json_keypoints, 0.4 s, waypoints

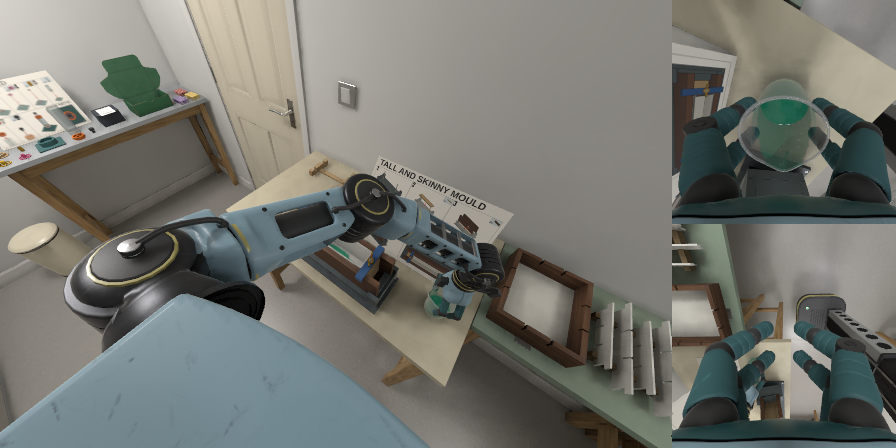R 347 -342 1176, 0 0 -100, -100 1 0, 20, tips 19 -18 131, 19 18 131, -19 18 131, -19 -18 131. L 485 -44 934, 0 1 -100, -91 -41 -1, 55, tips 18 36 131, 19 -36 131, -19 -36 131, -19 36 131. Base. Head 39 51. Camera 113 45 1571, 49 40 -78, 63 -78 0
{"right": {"points": [347.3, -341.6, 1296.2, 367.1, -341.8, 1176.2, 327.3, -341.5, 1176.2], "thumb": [18.6, -18.1, 131.1], "index": [18.6, 17.9, 130.9], "middle": [-18.6, 18.2, 131.2], "ring": [-18.6, -18.1, 131.2]}, "left": {"points": [484.7, -45.1, 1053.5, 450.8, -59.3, 933.3, 519.4, -28.6, 933.8], "thumb": [18.3, 35.8, 130.9], "index": [18.6, -35.6, 131.0], "middle": [-18.6, -36.0, 131.1], "ring": [-18.6, 36.2, 131.2]}, "base": [0.0, 0.0, 0.000], "head": [0.682, 0.889]}

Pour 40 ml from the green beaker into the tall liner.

{"right": {"points": [347.3, -341.7, 1296.1, 367.1, -341.9, 1176.1, 327.2, -341.7, 1176.2], "thumb": [18.6, -17.6, 131.3], "index": [18.6, 17.9, 130.8], "middle": [-18.6, 18.7, 131.3], "ring": [-18.6, -18.4, 131.2]}, "left": {"points": [484.9, -43.7, 1053.8, 457.9, -54.9, 933.6, 512.8, -30.3, 934.0], "thumb": [18.6, 25.3, 129.3], "index": [19.6, -18.6, 128.0], "middle": [-17.6, -19.0, 128.1], "ring": [-17.6, 19.2, 128.2]}, "base": [0.0, 0.1, 0.000]}
